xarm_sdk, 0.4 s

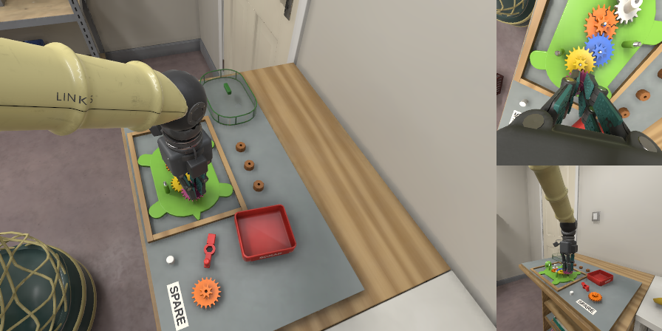R 746 -237 73, 0 0 -100, 99 12 0, 10. Camera 668 -559 594, 32 49 -81, 88 -48 6
arm.set_servo_cartesian([746.0, -236.6, 72.6, 179.9, 0.1, 97.1])
arm.set_gripper_position(79)

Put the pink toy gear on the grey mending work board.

arm.set_servo_cartesian([745.3, -236.5, 98.2, 179.9, 0.1, 97.1])
arm.set_gripper_position(52)
